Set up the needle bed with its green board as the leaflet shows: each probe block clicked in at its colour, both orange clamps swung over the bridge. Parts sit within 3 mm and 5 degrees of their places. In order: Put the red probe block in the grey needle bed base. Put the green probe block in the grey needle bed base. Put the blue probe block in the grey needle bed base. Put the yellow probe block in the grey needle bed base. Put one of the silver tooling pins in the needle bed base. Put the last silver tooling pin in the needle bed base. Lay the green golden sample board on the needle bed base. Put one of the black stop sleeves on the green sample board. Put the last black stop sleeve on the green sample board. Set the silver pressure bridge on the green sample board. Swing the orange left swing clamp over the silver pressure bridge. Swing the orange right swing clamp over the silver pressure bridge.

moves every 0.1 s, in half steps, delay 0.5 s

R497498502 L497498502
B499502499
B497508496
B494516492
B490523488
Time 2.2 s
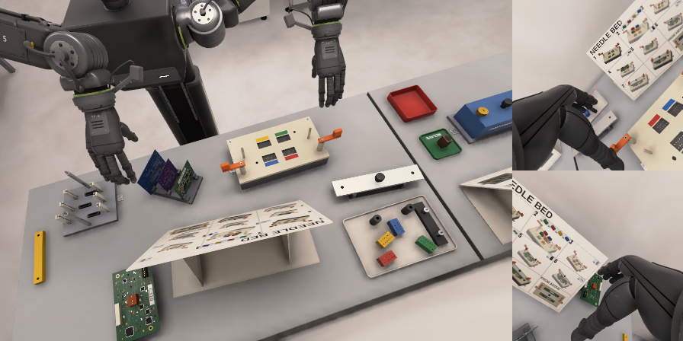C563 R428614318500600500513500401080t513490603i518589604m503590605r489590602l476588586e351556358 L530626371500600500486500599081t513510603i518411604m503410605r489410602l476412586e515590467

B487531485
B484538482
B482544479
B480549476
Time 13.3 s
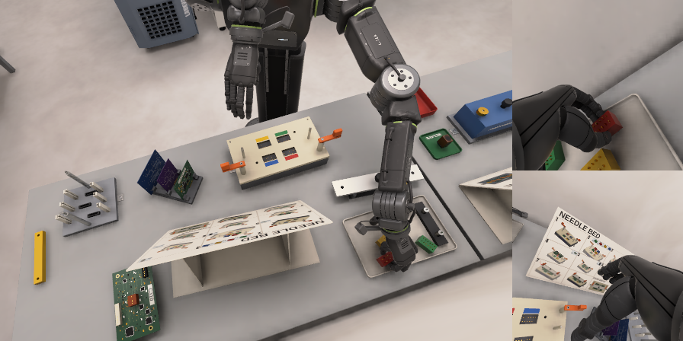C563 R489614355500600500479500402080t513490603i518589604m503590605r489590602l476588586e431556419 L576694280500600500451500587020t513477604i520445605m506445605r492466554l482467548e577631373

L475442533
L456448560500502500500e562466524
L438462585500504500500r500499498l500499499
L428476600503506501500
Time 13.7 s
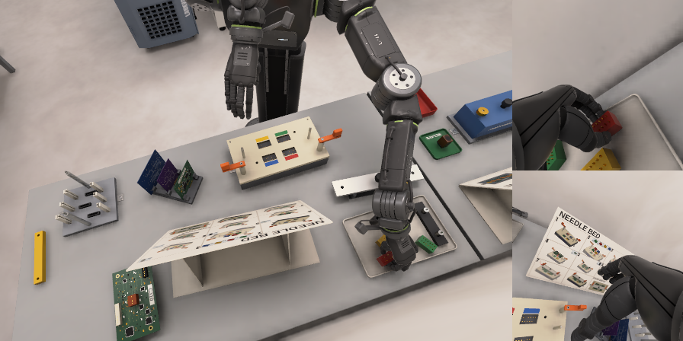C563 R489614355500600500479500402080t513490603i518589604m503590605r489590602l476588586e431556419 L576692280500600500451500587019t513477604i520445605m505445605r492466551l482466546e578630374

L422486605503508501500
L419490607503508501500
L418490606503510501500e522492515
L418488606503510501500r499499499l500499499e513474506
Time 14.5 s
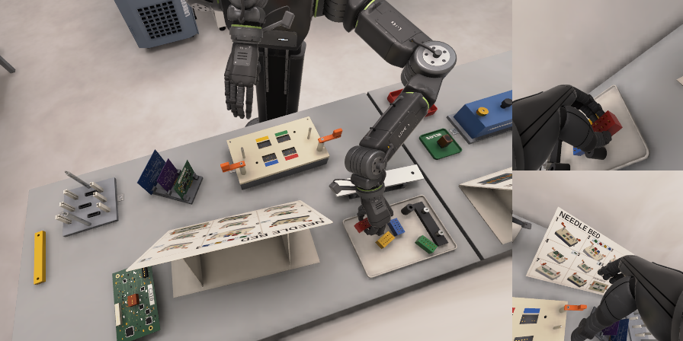C563 R489614355500600500479500402080t513490603i518589604m503590605r489590602l476588586e430556419 L559680302501600499455501589019t513477604i520445605m505445605r492465548l482465543e597622382

L419490607503508501500e454432473
L419490607502508499500e433420468
L421488606502510499500e416410468
L421490606503508498500e403416468
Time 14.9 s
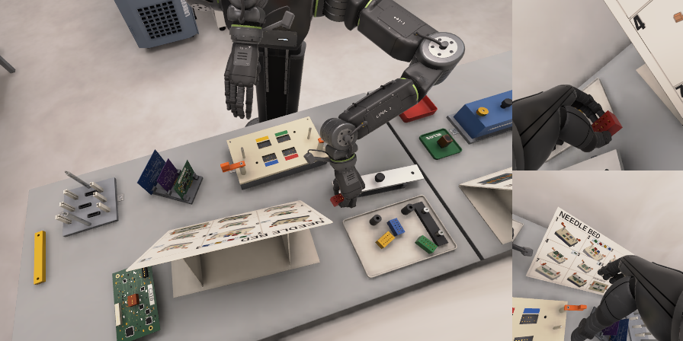C563 R489614355500600500478500402080t513490603i518589604m503590605r489590602l476588586e431555419 L545678321500600499460501592019t513477604i520445605m505445605r491465547l482464543e598617383

L427492601503508498500e394428474
L433498592e395440478
L451508570e406456485
L470522543e425474490
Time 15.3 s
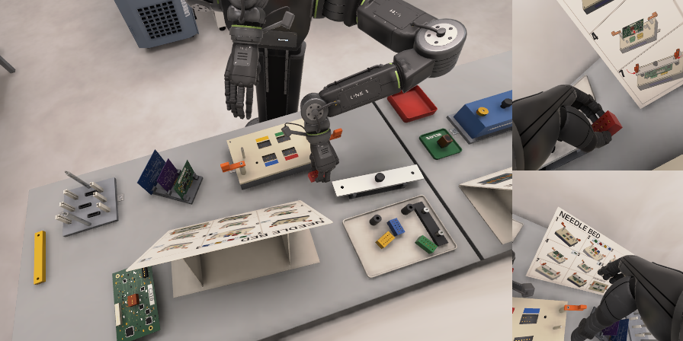C563 R489614355500600500479500402080t513490603i518589604m503590605r489590602l476588586e431556419 L531677339499600499465501594019t513477604i520445605m505445605r491465547l482464543e591606378

L486524520e453486495
Le476494498
hold
hold
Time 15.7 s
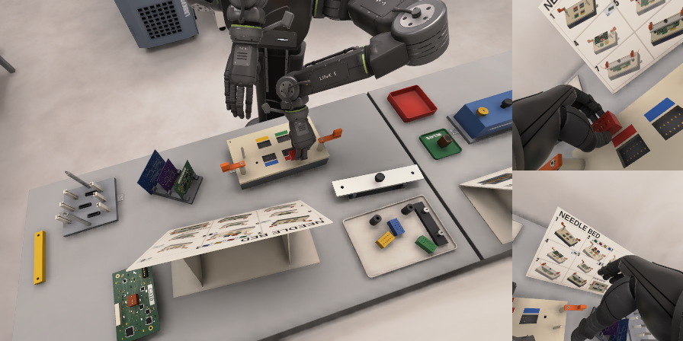C563 R489614355500600500479500402080t513490603i518589604m503590605r489590602l476588586e431556419 L517675357500600499469501595019t513477604i520445605m505445605r491465547l481464543e574592373

hold
hold
L499500503498504501500e498494501
L502502503e495488503
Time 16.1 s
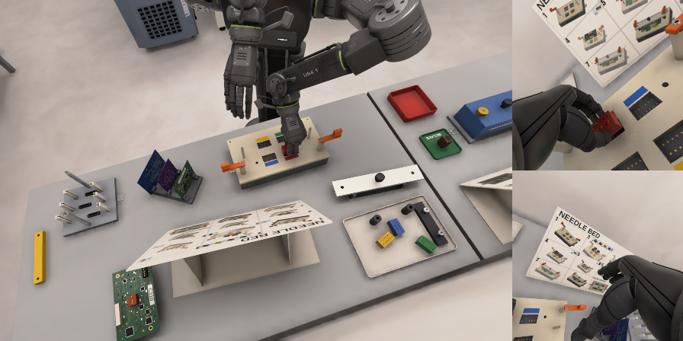C563 R489614355500600500479500402080t513490603i518589604m503590605r489590602l476588586e431556419 L513679362500600500469500595019t513477604i520445605m505445605r491465547l481464543e564589372

L502502503498504501500e489486504
L500504504e488488503
L499504503e487494501
L499506503
L500508500
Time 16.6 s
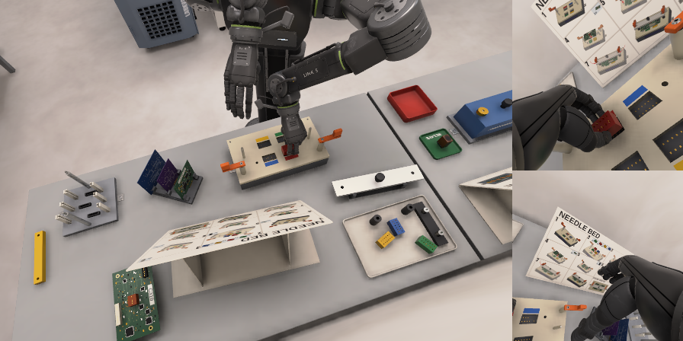C563 R489614355500600500479500402080t513490603i518589604m503590605r489590602l476588586e431556419 L513679362500600500471500596019t513477604i520445605m505445605r491465547l481464543e563588372

L499508503
L499506503
hold
hold
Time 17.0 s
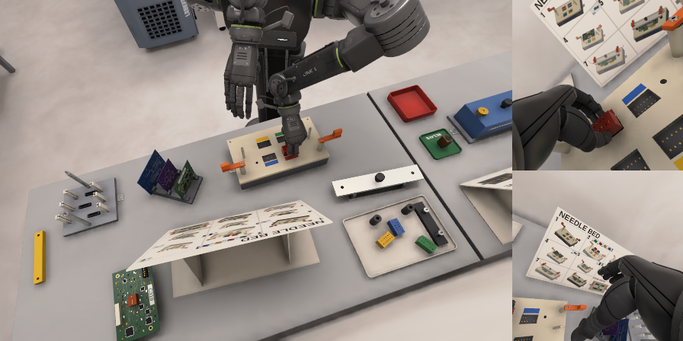C563 R489614355500600500479500402080t513490603i518589604m503590605r489590602l476588586e431556419 L514680362500600499472501596019t513477604i520445605m505445605r491465547l482464543e561586373

L501502502
L501496502
L501492502
L499488503
Lt500491497i499504499m500505498r500499500
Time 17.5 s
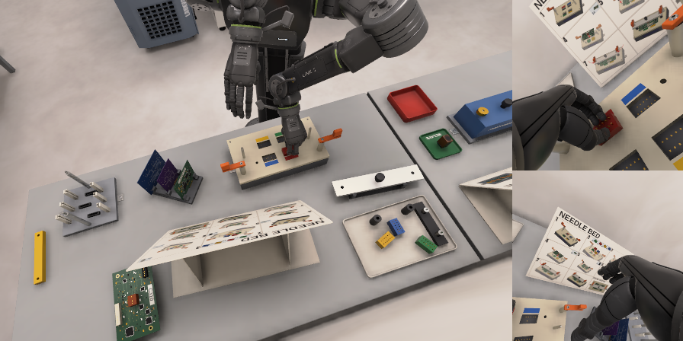C563 R489614355500600500479500402080t513490603i518589604m503590605r489590602l476588586e431556419 L514681362500600499472501596012t514472603i520449604m505447604r491465547l481464543e561586373

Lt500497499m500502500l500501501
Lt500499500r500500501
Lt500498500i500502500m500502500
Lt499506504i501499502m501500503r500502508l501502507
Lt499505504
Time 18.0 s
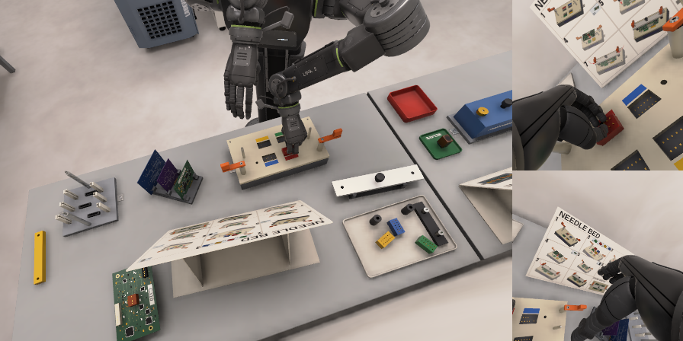C563 R489614355500600500479500402080t513490603i518589604m503590605r489590602l476588586e431556419 L514680362500600499472501596002t514466601i519452603m505451603r491465547l481464543e561586373

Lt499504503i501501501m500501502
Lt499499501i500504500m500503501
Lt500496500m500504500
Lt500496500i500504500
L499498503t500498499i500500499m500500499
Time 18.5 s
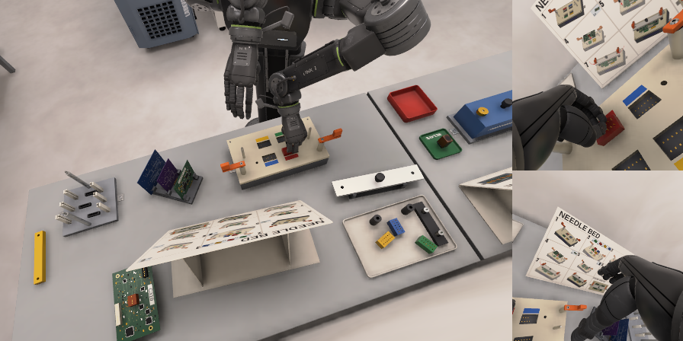C563 R489614355500600500479500402080t513490603i518589604m503590605r489590602l476588586e431556419 L514679362500600499472501596000t514463601i519453604m505454603r491465549l481466545e561585373

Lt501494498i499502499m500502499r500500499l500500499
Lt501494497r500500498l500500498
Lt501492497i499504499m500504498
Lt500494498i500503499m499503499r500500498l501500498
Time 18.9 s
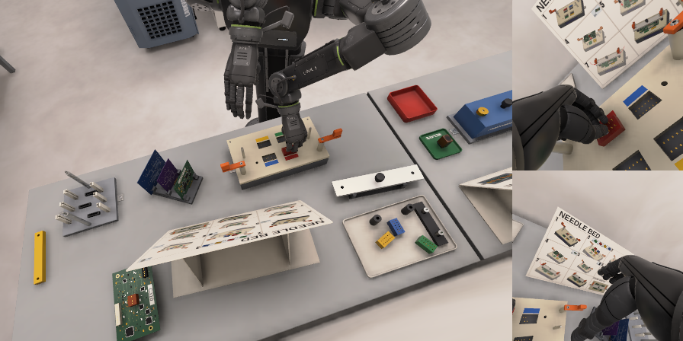C563 R489614355500600500479500402080t513490603i518589604m503590605r489590602l476588586e431556419 L514679362500600499472501596000t513466604i520455605m505457605r491466555l482467550e561585373

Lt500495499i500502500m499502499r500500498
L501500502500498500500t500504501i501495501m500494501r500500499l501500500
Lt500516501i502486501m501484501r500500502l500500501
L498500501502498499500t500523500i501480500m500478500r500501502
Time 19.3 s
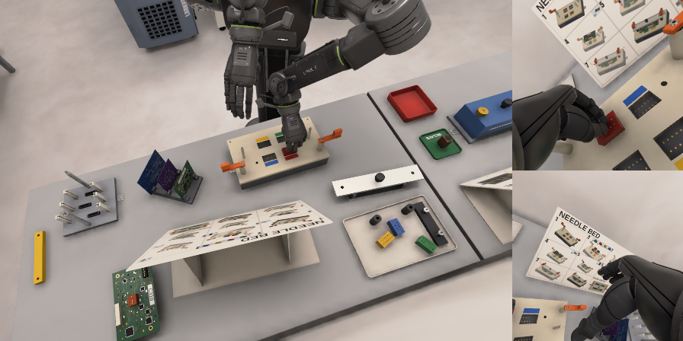C563 R489614355500600500479500402080t513490603i518589604m503590605r489590602l476588586e431556419 L514679362500600499472501596000t513464604i519456605m506457605r491466554l482467549e562585373

Lt499522500i500483500r500500502l500500502
Lr500500502
Lt500505500
hold
hold
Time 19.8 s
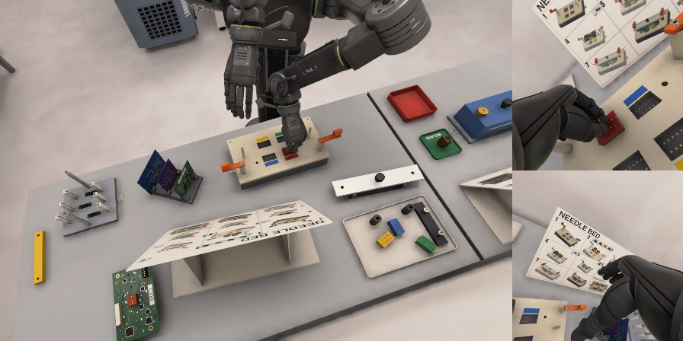C563 R489614355500600500479500402080t513490603i518589604m503590605r489590602l476588586e431556419 L514679362500600499471501596002t513466604i520452606m505452605r491466553l482467548e562585373

hold
hold
hold
hold
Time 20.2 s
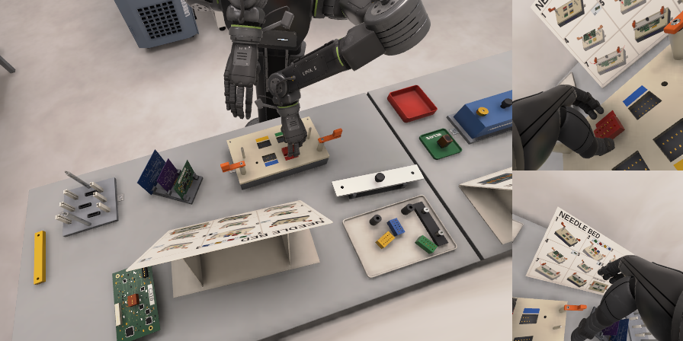C563 R489614355500600500479500402080t513490603i518589604m503590605r489590602l476588586e431556419 L513679362500600500471500596040t512487604i520435606m505435605r491466555l482467550e561585373

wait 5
L502508503t500495500i500505500m500503500
L502516503t500494500i500506500m500504500
L502520503t500494500m500504500
L499518503t500495500i500506500m500504501
Lt500496500i500506500m500504500
L499504503t500496500i500506500m500505500
Lt500496500i500506500m500505500
Lt500498500i499501499m500505500
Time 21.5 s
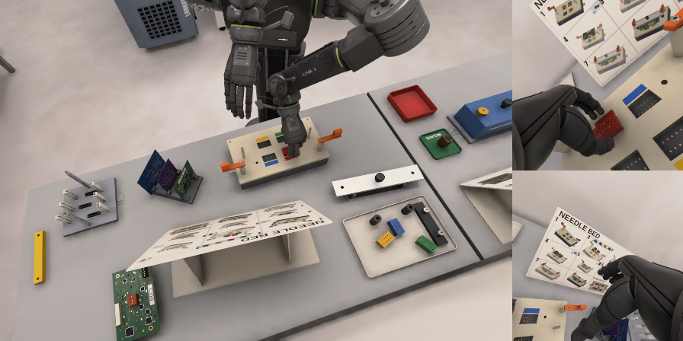C563 R489614355500600500479500402080t513490603i518589604m503590605r489590602l476588586e431556419 L514680362500600500471500596034t513484604i520438606m505437605r491466556l482467550e561586373

Lt500501500m500505500
Lt500497499i499506499m500501499
Lt500490497i499509498m500503498r500500498l500500499
Lt501483495i499511497m500506497l500500498
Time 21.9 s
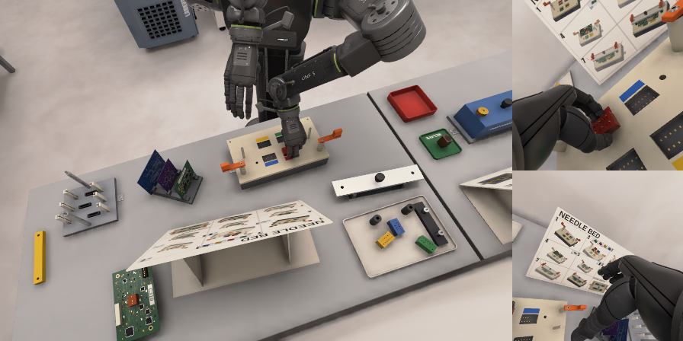C563 R489614355500600500479500402080t513490603i518589604m503590605r489590602l476588586e431556419 L514683362500600500471500596024t513479605i520444606m505442605r491466556l482467550e560588372

Lt501482495i498511497m500507497r500500497l501500498
Lt502480494i498513496m500509497l501500498
L499504503t503470487i497518493m500513494r500500498l501500498
L499508503t503468486i497520493m499515494r500500498
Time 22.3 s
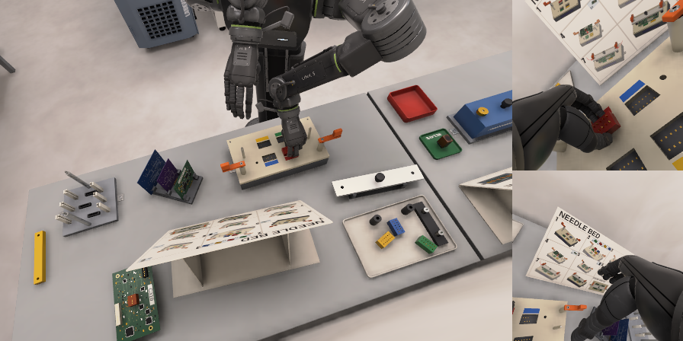C563 R489614355500600500479500402080t513490603i518589604m503590605r489590602l476588586e431556419 L514683362500600500471500596022t513479605i520445605m505445606r491466556l482467550e560588372

L499512503i497520492m499515493r500500498l500500498
L499516503r500500498l500500498
L501520502r500500498
L501522502
L500522504r500499498l500499499
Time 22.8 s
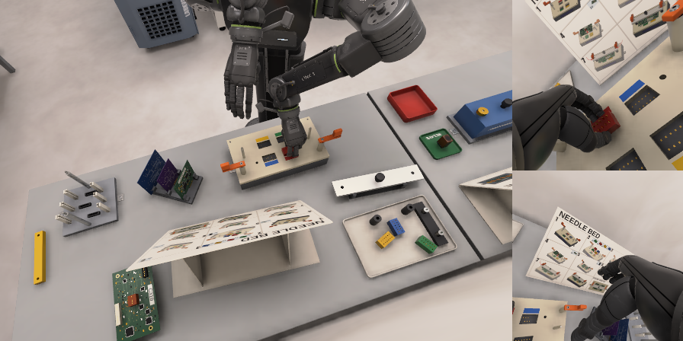C563 R489614355500600500479500402080t513490603i518589604m503590605r489590602l476588586e431556419 L514683362500600500470500596018t513476604i520446606m506445605r492466552l483467547e560588372

L500520504
L502512503
L502504503
L500498504r500499499l500499499e497494502
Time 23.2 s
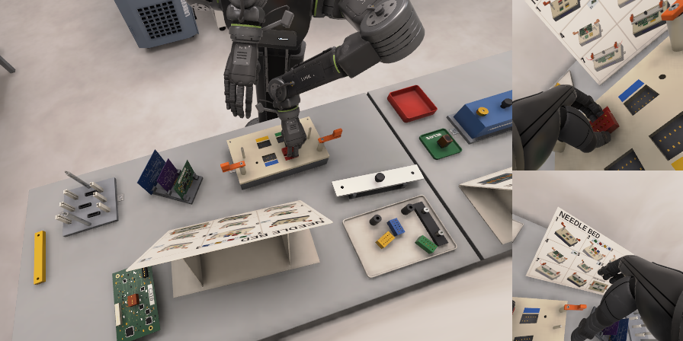C563 R489614355500600500479500402080t513490603i518589604m503590605r489590602l476588586e431556419 L514684362500600499470501596018t512476604i519446606m505446604r492467550l482467545e560589371

L500494504e497490502
L500494504
hold
hold
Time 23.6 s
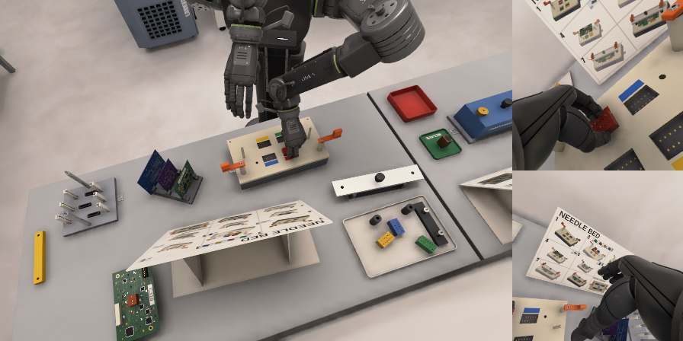C563 R489615355500600500479500402080t513490603i518589604m503590605r489590602l476588586e431556419 L514684362500600499470501596018t512476604i519446606m505446604r492466548l482466544e560589371

Lt503475490i498515495m500511495r500499499
Lt501491498i500505499m500504499r500499500
Lt500501500i500499500m500499500r500501500
Lt500501500i500499500r500501500
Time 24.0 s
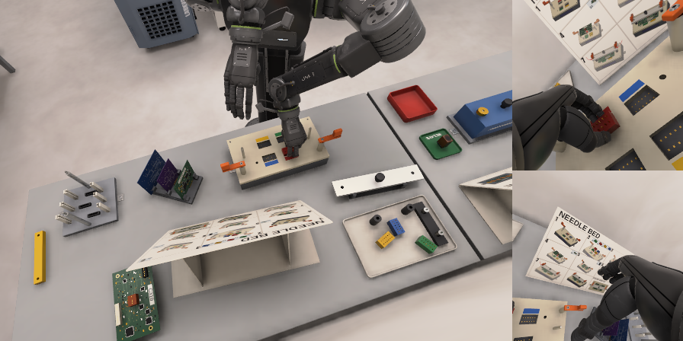C563 R489615355500600500478500402080t513490603i518589604m503590605r489590602l476588586e431556419 L514683362500600500470500596018t512476604i519446606m505445605r492465548l482465543e560588372

L499496503t500502500i499499500m500499500
Lt500502500i499499500m500499500
Lt500506499i500495499m500495499r500500501l500500501
Lt500506500i500493499m500493500r500501503l500501503
Lt500504500i501495499m500495500
Li501498500m500499501r500501506l501501504
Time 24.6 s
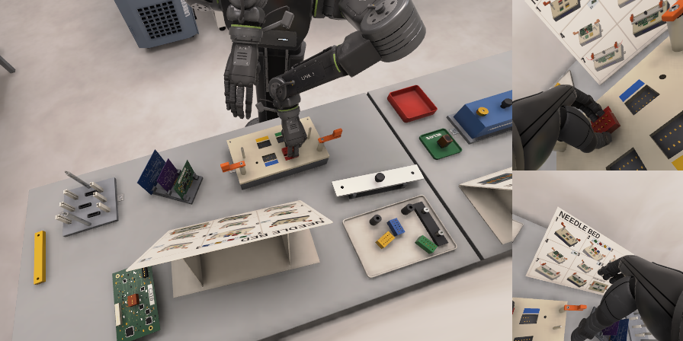C563 R489614355500600500479500402080t513490603i518589604m503590605r489590602l476588586e431555419 L514683363500600500471500596023t513478604i520443606m505443605r492465547l482465543e560588372

Li501501500m500501500l500500503
Li500501500
hold
Lr500500501l501501502
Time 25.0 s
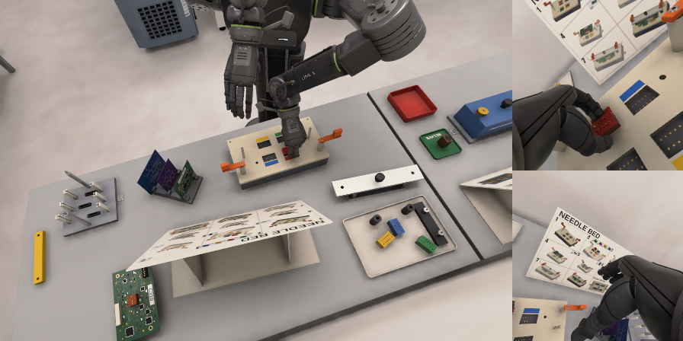C563 R489614355500600500479500402080t513490603i518589604m503590605r489590602l476588586e431556419 L514683363500600500471500596033t513483604i519438605m505438605r492466549l482466545e560588372

Lr500500501
hold
L501496502t500503500i500497500m500497500
L503474498t500509500i500491500m500491500
L514452492t500514500i500486500m500486500
L542450469500498500500t500514500i500487500m500486500
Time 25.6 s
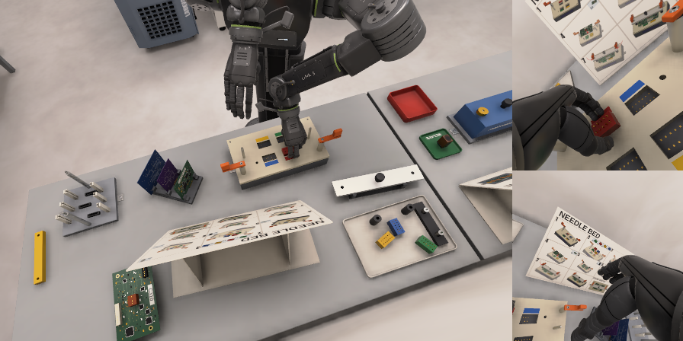C563 R489614355500600500479500402080t513490603i518589604m503590605r489590602l476588586e431556419 L514683363500600500471500596034t512484604i520438605m505438605r492467555l482467549e560588372

L573464446500494500500t500509500m500491500e584474532
L596482426500488500500e594488534
L603492419500486500500e600512532
L604496416497484499500e610542531
L605498418497482499500e611566532
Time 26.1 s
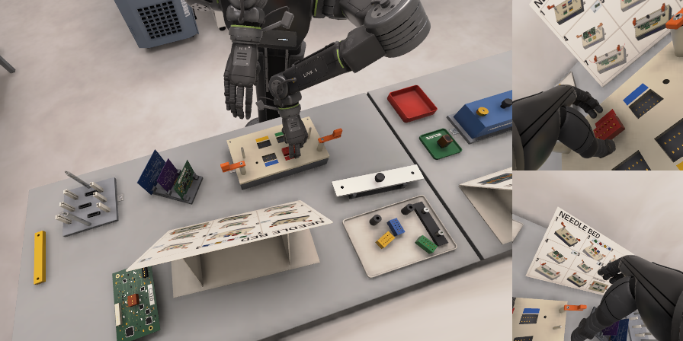C563 R489614355500600500479500402080t513490603i518589604m503590605r489590602l476588586e431556419 L515679362500600500471500596049t512491604i520430605m505430605r492467555l482467550e563585373

L606500420499482498500e599566535
L608500419499482498500e583566535
L605498418499482498500e564562530
L605498418497482499500e546554524
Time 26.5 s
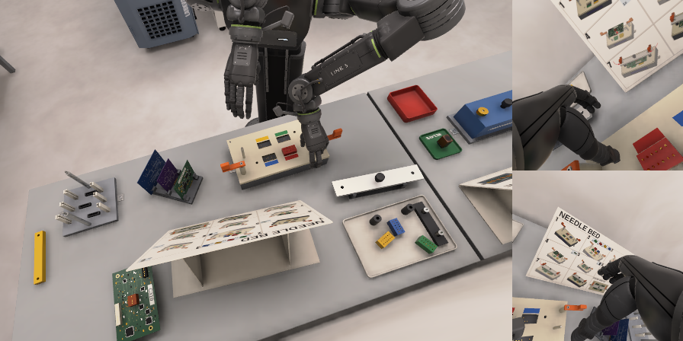C563 R489614355500600500479500402080t513490603i518589604m503590605r489590602l476588586e431556419 L529674350500600501465499594066t512500604i520422605m505421605r492467555l482467550e579582379

L605498418497482499500e534546519
L605498418497482499500e520534511
L605498418499482498500e511538503
L605498418499482498500e499528494
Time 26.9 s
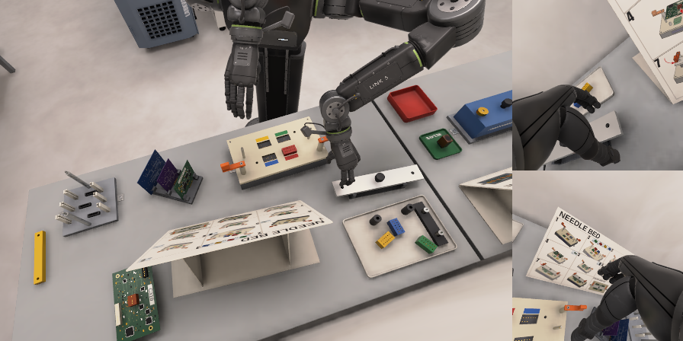C563 R489614355500600500479500402080t513490603i518589604m503590605r489590602l476588586e431556419 L548674335500600501456499590066t512500604i520422605m505421605r492467555l482467550e598593385

L605498418497482499500
L604496416497482499500e480528477
L602496417497484499500e470530469
L600500421496484498500e457528458
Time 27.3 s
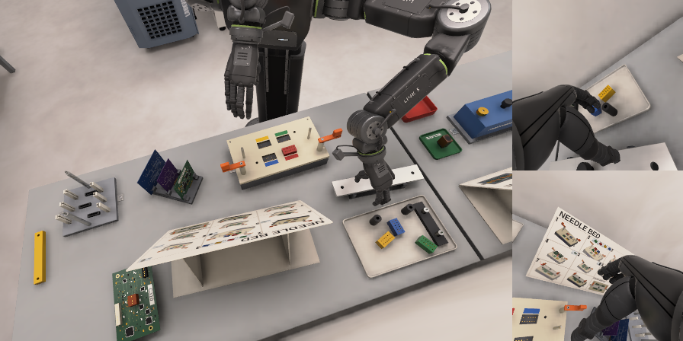C563 R489614355500600500479500402080t513490603i518589604m503590605r489590602l476588586e430556419 L567674320499600501446499584066t512500604i520422605m505421605r492467555l482467550e605602390

L587516431496488498500
L567530445496492498500
L540542465
L517540485
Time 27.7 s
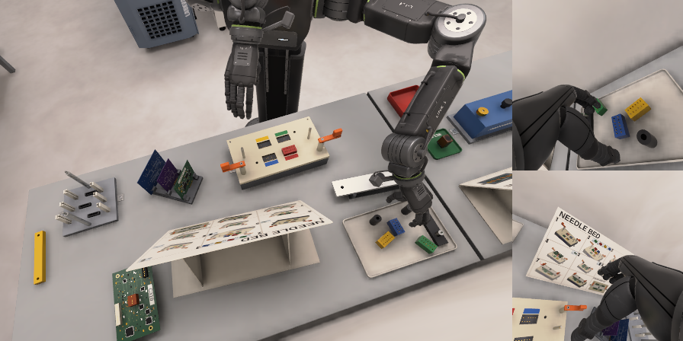C563 R489614355500600500479500402080t513490603i518589604m503590605r489590602l476588586e430556419 L584674306499600501438499579066t512500604i520422605m505421605r492467555l482467550e604607388

L502528496
L497512502
hold
L498498504500498500500
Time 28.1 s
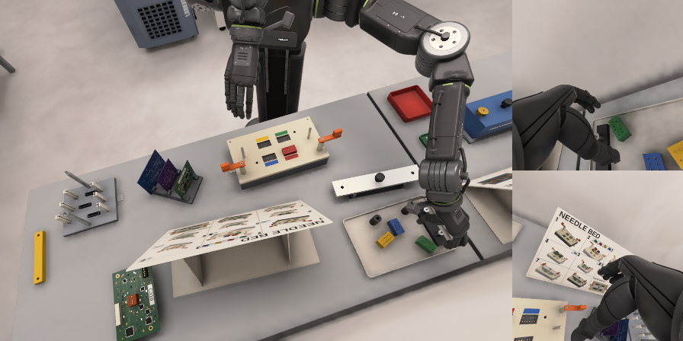C563 R489614355500600500479500402080t513490603i518589604m503590605r489590602l476588586e430556419 L603677291499600501431499573066t512500604i520422605m505421605r492467555l482467550e597612381

L498498504
hold
L498502504t500497500i500503500m500503500
L496516505t500495500i500505500m500505500
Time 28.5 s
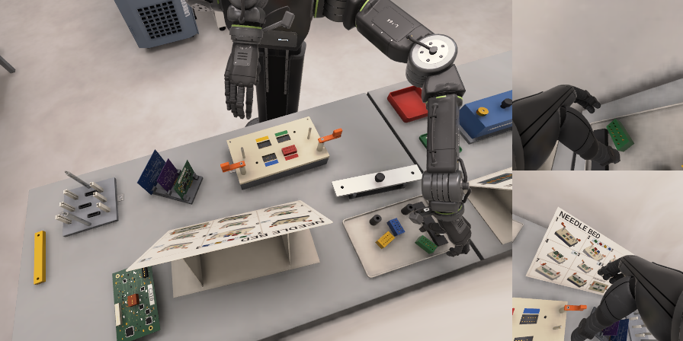C563 R489614355500600500479500402080t513490603i518589604m503590605r489590602l476588586e430556419 L606682289500600500431500572066t512500604i520422605m505421605r492467555l482467550e593616379

L496532505t500495500i500505500m500505500
L495542503t500495500i500505500m500505500
L495544503499498498500t500495500i500505500m500505500
L497536502t500495500i500505500m500505500
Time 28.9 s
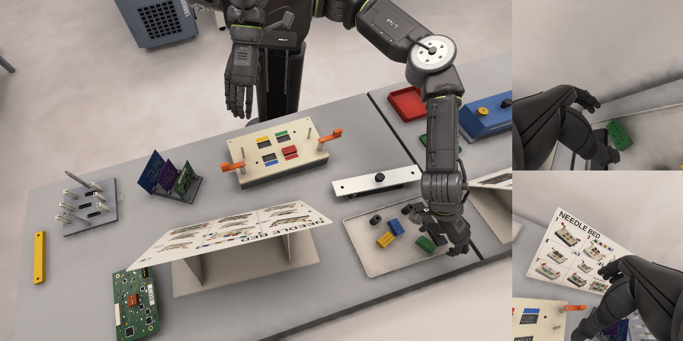C563 R489614355500600500479500402080t513490603i518589604m503590605r489590602l476588586e430556419 L606683289500600500430500572066t512500604i520422605m505421605r492467555l482467550e593616379

L498526504t500495500i500505500m500505500
L498512504500500500500t500495500i500505500m500505500
Lt500495500i500505500m500505500
Lt500496500i500505500m500505500
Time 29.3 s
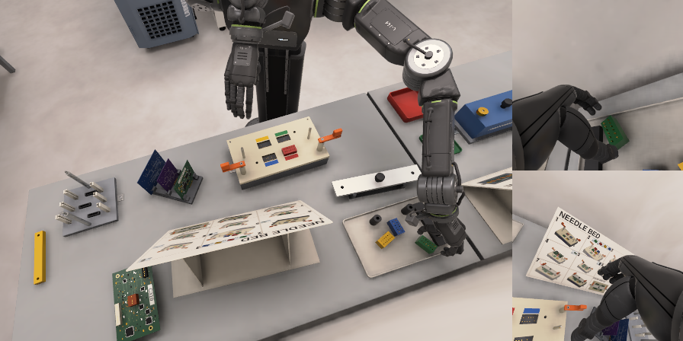C563 R489614355500600500479500402080t513490603i518589604m503590605r489590602l476588586e430556419 L605688289500600500430500572056t512495604i520427605m505427605r492467555l482467550e592619378

Lt500499500i500501500m500501500
Lt501493499i500503499m500503499r500500499l500500499
Lt501486498i499505499m500505498r500500498l500500498
Lt501482497i499507499m500507498r500500497
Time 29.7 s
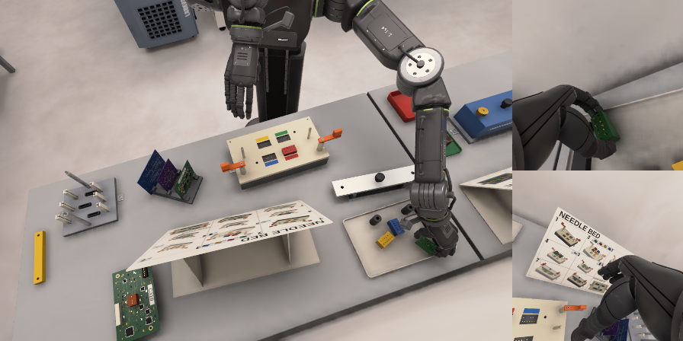C563 R489614355500600500479500402080t513490603i518589604m503590605r489590602l476588586e430556419 L605694289500600500430500571044t513489604i520433605m505433605r492467555l482467550e590623377

Ll501500498
Lt501483497i500509499m500509498r500500498l501500498
Lr500500498
Lr500500498l500500498
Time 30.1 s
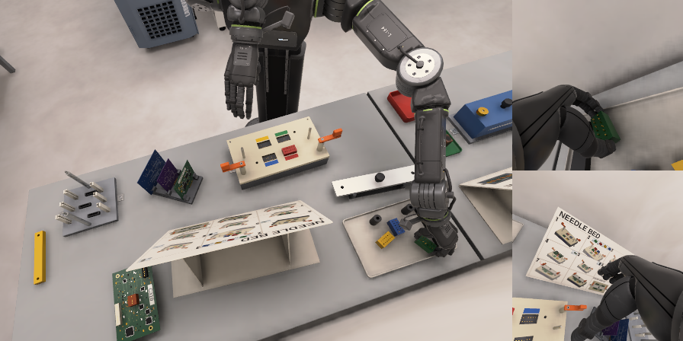C563 R489614355500600500479500402080t513490603i518589604m503590605r489590602l476588586e430556419 L605694289500600500430500571041t513488604i520435605m505435605r492467555l482467550e589623377

L498496504r500500498l500500498
hold
L498494504r500500498l500500498
hold
L499496505
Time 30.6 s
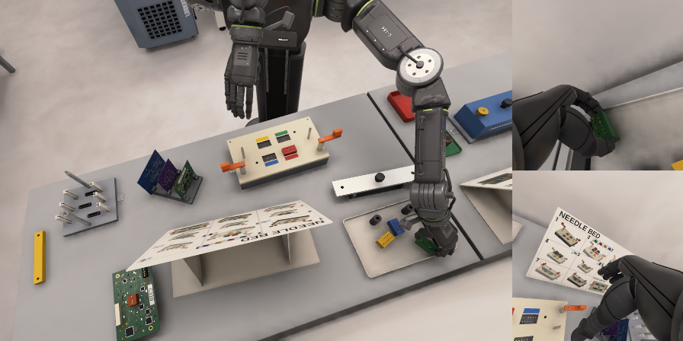C563 R489614355500600500479500402080t513490603i518589604m503590605r489590602l476588586e430556419 L605694289500600500430500571039t513487604i520435605m506435605r492467552l483467547e589623377

hold
Li499509499r499499499l500499499
L498490504
L498480504
L498462504
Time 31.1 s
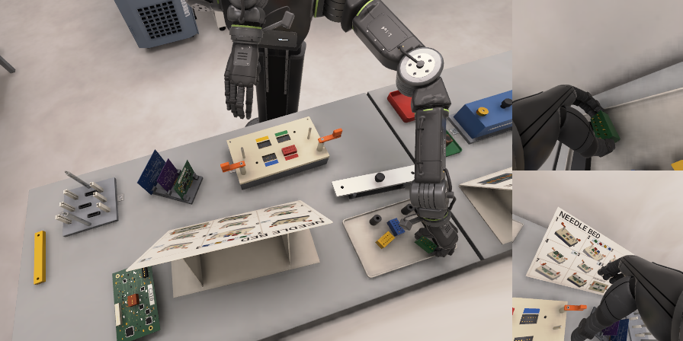C563 R489614355500600500479500402080t513490603i518589604m503590605r489590602l476588586e430556419 L605693289500600500430500571039t513487604i520436605m506435605r492467549l482467544e590623377

L498444504r500499499l500499500
L496420505500504500500e519454510
L495400507500510500500
L484392516500520500500
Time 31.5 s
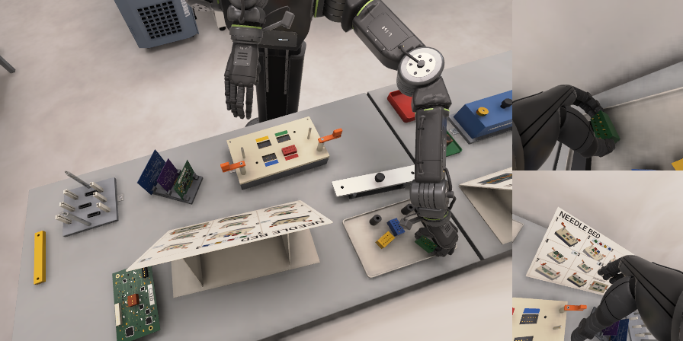C563 R489614355500600500479500402080t513490603i518589604m503590605r489590602l476588586e430556419 L605693289500600500430500571039t513487604i520436605m506435605r492466548l482466543e590622378

L473394529500532500500
L456412544500540500500r500499500
L443434557500544500500
L431458564502544499500
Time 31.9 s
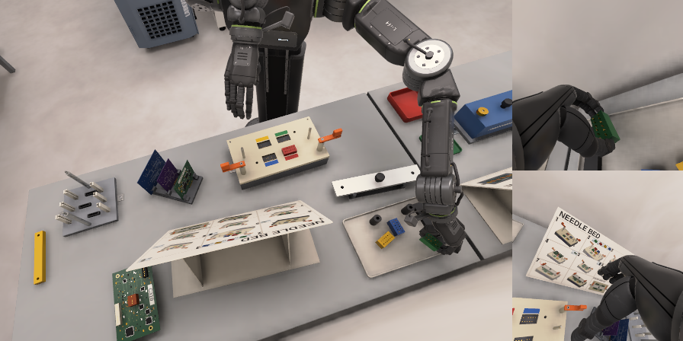C563 R489614355500600500479500402080t513490603i518589604m503590605r489590602l476588586e430556419 L605684289500600500430500572039t513487604i520436605m506435605r492465547l482465543e593617379

L425478569503546501500e542492545
L421490571503546501500e537496543
L419498572501546502500e533502541
L419500572501546502500e528506537
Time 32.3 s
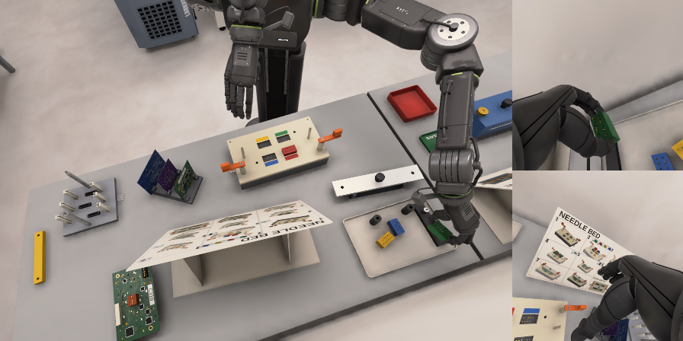C563 R489614355500600500479500402080t513490603i518589604m503590605r489590602l476588586e430556419 L601666293501600499443501582039t513487604i520436605m506435605r492465547l482465543e603608386

L420500574501546502500e524506533
L422500573503546501500
L422500573503546501500
L421500571503546501500
